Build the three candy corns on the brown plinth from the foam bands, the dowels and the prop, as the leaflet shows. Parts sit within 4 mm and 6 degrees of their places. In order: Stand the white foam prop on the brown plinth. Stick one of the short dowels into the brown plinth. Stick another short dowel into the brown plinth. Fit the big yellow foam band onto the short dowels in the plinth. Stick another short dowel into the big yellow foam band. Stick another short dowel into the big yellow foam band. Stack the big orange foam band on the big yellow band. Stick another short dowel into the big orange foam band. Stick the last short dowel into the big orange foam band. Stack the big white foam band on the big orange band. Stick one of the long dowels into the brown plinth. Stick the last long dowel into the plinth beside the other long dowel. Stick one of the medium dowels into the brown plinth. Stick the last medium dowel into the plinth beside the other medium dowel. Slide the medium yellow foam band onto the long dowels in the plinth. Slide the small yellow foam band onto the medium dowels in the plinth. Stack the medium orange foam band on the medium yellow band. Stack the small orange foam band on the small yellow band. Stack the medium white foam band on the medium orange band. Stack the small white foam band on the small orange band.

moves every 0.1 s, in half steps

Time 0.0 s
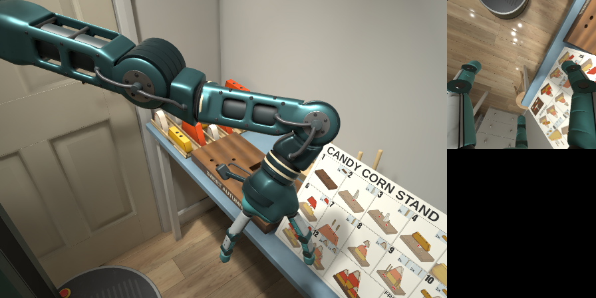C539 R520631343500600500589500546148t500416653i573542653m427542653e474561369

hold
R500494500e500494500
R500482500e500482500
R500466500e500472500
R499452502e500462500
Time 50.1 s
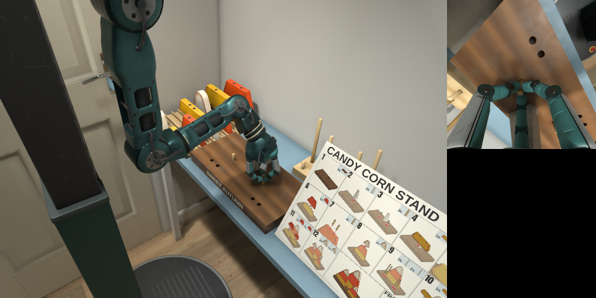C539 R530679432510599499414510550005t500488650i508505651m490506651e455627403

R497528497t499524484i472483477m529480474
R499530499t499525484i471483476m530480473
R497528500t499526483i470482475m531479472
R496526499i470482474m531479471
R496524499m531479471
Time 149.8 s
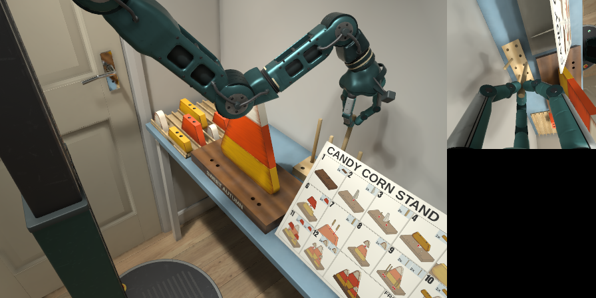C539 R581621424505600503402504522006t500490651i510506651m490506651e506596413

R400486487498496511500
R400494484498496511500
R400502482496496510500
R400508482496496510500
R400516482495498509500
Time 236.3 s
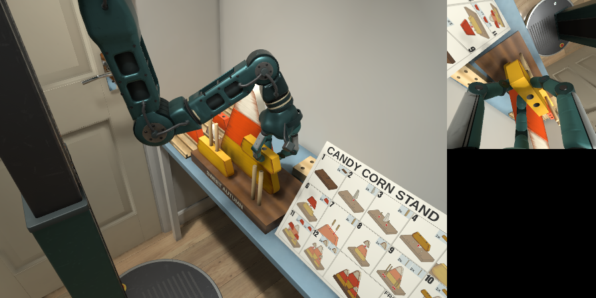C539 R530640413487598513411483541028t500479650i522513652m483510650e462607403

R493518472499504499500
R495512485499502499500
R498504496
R500500500
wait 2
R500502500
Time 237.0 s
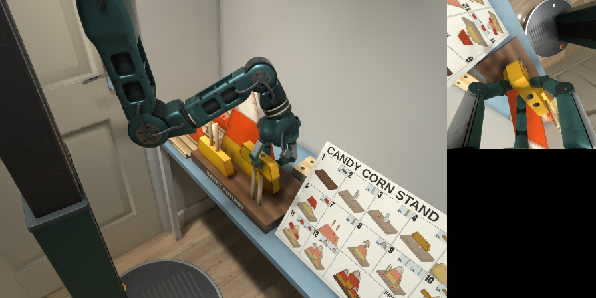C539 R529642410488598513411483543028t500479650i522513652m483510650e460607402

R500504503
R500508503
R499510501
R499512499
R500512500
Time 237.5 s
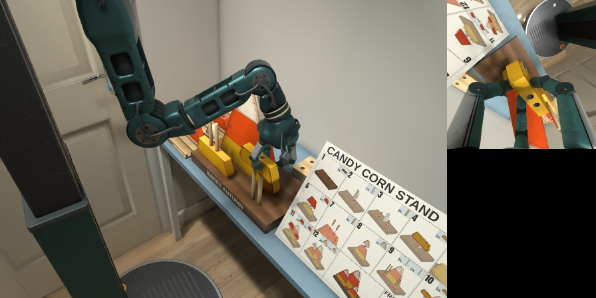C539 R529645410488598513411483543027t500479650i522513652m483510650e459607402

R500508500
hold
hold
hold
R500514500t500503499i486492494m506497497
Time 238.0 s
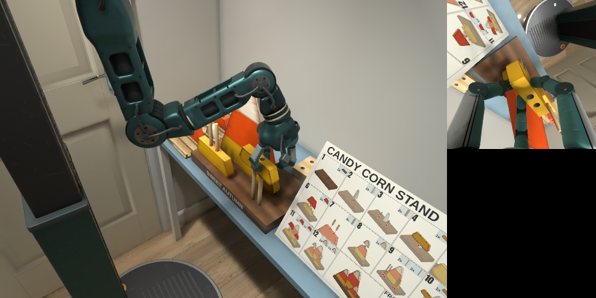C539 R529646410488598513411483543027t500479650i523513652m483510650e459607402

R500532500503498500500t500501499i489493495m504498498
R501548501t500501500i490494496m502499499
R501558501500496500500t500499500i491495497m501499500
R501562501499496499500i492495497m501500500
R500562500501498496500t500499500i493496497
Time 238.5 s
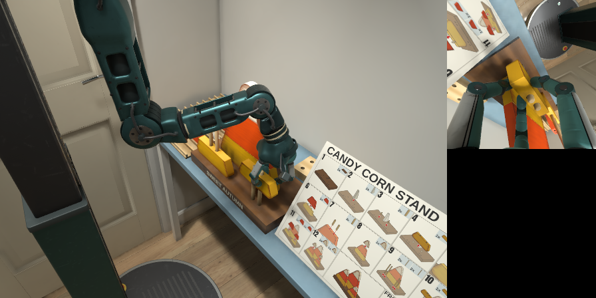C539 R529659410487598513410483541030t500478650i523513653m482510650e456607401

R499562501m501500500
R500560500503500494500
R500556500i493496498m499500500
R500548500501500499500t500499501i494496498
R500534500
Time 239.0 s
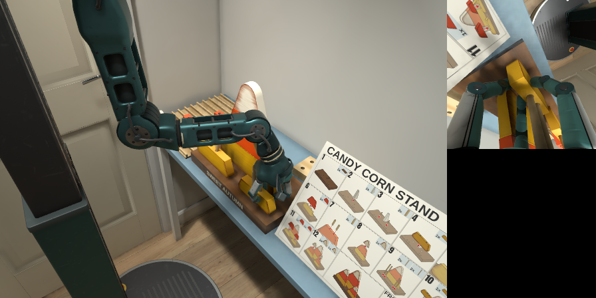C539 R529676410490598515410484540031t500477651i523513653m481511650e454607401

R500520500
R500510500
hold
hold
Rt500499500i495497498m499500500
Rt500496500i499499499m497502501
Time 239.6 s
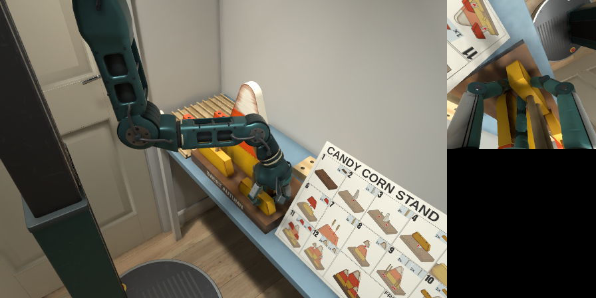C539 R529677410490598515410485540031t500476651i523513652m481511650e455607401

Rt500494501i503502500m493504502
R500500500t500494501i504502500m493504502
Rt500496501i504502500m494503501
hold
R499490499m499501500
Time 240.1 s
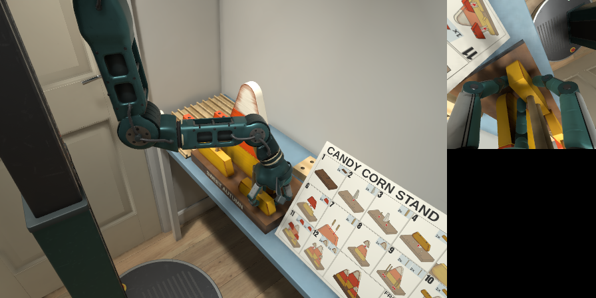C539 R529677410490598515410485540045t500469652i527516652m473515652e454607401

R497472497
R497462497
R499462499
R500472500i499500500
hold
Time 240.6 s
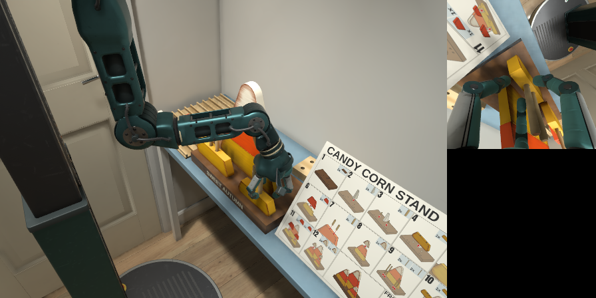C539 R529669410490598515410485540046t500469652i528516652m473516652e453607401

hold
R501500501
hold
R500488500
R500468500
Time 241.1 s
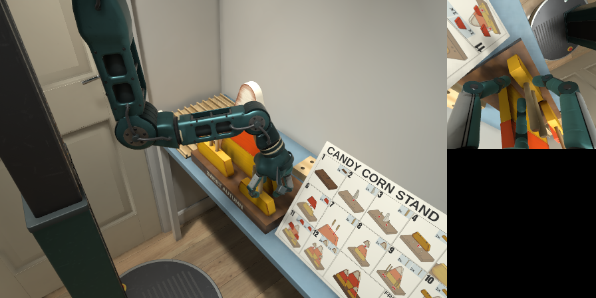C539 R529668410490598515410485540045t500469652i527516652m473516652e453607401

R499444499
R500422497
R496410496
R493404496499500499500
R486404495
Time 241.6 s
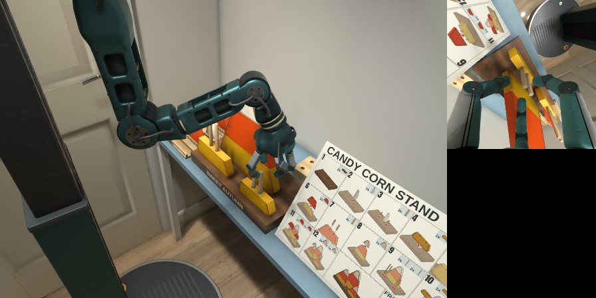C539 R528646409491599515410486540045t500469652i527516652m473516652e455607401

R477408495500498500500
R464418497
R448436498
R445466498500500503500
R457496499502502504500
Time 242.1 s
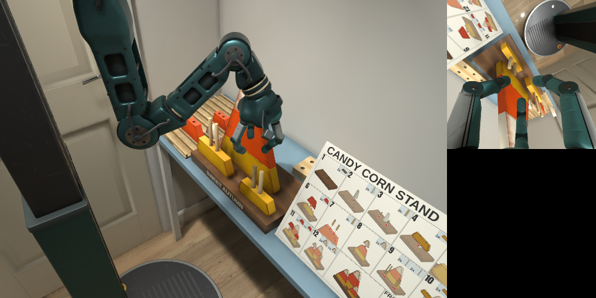C539 R517627408492599515409486540045t500469652i527516652m473516652e453607401

R476510500
R493508499500500503500
hold
hold
R500500500
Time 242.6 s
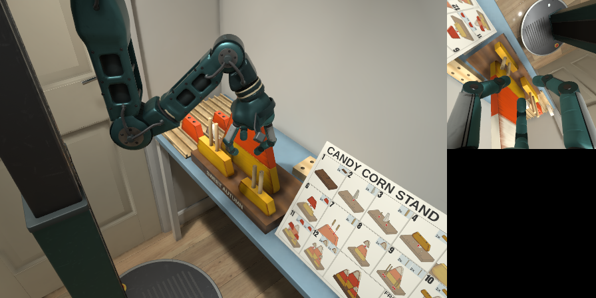C539 R514629408490598515410484540045t500469652i527516652m473516652e451608401

B498500497
B492500487
B483500472
B475501457
B468502445
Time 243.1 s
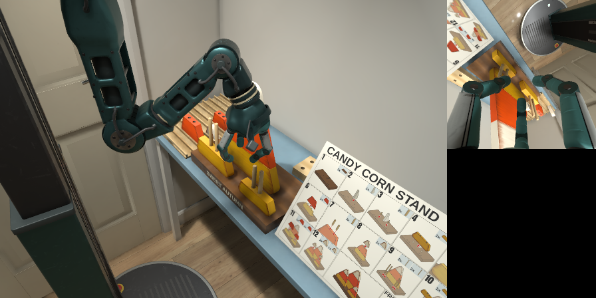C539 R510629399491598515413484547045t500469652i527516652m473516652e446608396

R495498493 B463502437
B459502433
B457503429
B458503428
B460503433
